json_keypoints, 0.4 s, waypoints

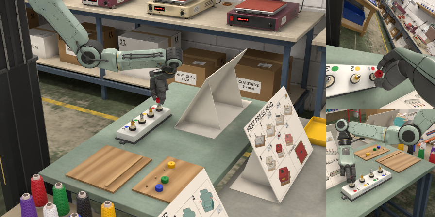R 457 337 98, 1 1 -100, -85 52 0, 31, tips 19 32 149, 31 81 150, 8 81 150, -13 48 79. Base. Camera 1587 -1248 988, -52 74 -43, 82 57 -2
{"arm": {"points": [455.4, 336.3, 218.2, 478.3, 324.2, 98.3, 435.1, 350.5, 98.1], "thumb": [19.1, 31.6, 148.5], "index": [31.0, 81.2, 150.0], "middle": [8.0, 81.4, 149.6], "ring": [-13.4, 48.5, 79.4]}, "base": [0.0, 0.0, 0.000]}

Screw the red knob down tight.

{"arm": {"points": [454.7, 336.6, 218.7, 478.2, 326.0, 98.8, 432.2, 347.5, 98.7], "thumb": [19.3, 31.2, 148.6], "index": [30.9, 81.4, 150.2], "middle": [8.0, 81.9, 149.7], "ring": [-13.3, 48.5, 79.5]}, "base": [0.1, 0.0, 0.000]}
